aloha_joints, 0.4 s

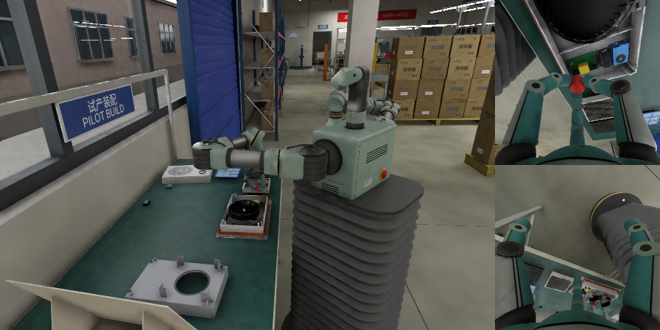R joints 102 75 -81 133 -120 128 65, 325 -345 1043, 0 1 -100, -63 78 0, 142, tips 0 -82 147, 71 41 146, -71 41 146. L joints 91 37 -91 124 -124 102 108, 407 116 943, 4 -7 -100, 61 79 -3, 21, tips 0 17 146, 17 -9 146, -16 -10 146. Torso joints 358. Base. Camera -516 977 1545, 70 -61 -36, -67 -74 -3
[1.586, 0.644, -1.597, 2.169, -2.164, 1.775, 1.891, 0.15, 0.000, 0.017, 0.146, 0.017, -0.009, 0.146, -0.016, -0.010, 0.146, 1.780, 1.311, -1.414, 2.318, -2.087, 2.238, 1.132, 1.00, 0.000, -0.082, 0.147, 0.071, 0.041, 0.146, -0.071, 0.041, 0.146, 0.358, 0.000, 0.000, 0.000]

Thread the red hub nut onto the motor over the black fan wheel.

[1.587, 0.644, -1.597, 2.172, -2.164, 1.776, 1.893, 0.04, 0.000, 0.010, 0.143, 0.007, -0.004, 0.141, -0.007, -0.005, 0.142, 1.781, 1.312, -1.413, 2.321, -2.086, 2.238, 1.134, 1.00, 0.000, -0.082, 0.146, 0.071, 0.041, 0.146, -0.071, 0.041, 0.146, 0.358, 0.012, -0.008, 0.204]
